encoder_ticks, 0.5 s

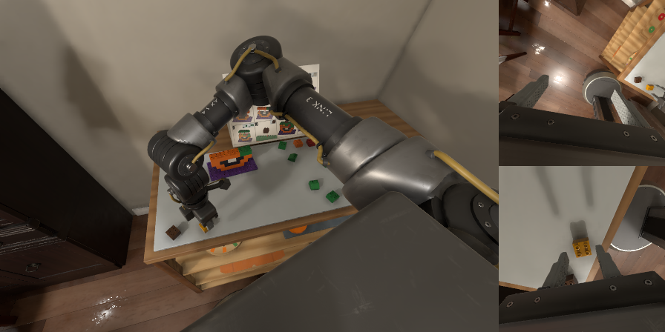R joints 96 4 -113 114 -67 -3 95, 404 -45 60, 0 0 -100, -97 -23 0, 48. L joints 146 39 -138 95 -81 40 131, 495 406 375, 0 0 -100, 0 -100 0, 110. Torso joints 684. Base. Head -30 50. Camera 117 -37 615, 56 -32 -77, -50 -87 0
3142,2089,766,3340,1284,2012,3123,48,3713,2494,478,3133,1124,2498,3540,110,684,0,0,2048,1707,2617

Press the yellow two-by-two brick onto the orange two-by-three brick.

3134,2084,763,3335,1286,2004,3120,48,3713,2494,479,3133,1125,2498,3541,110,684,0,0,2048,1707,2617
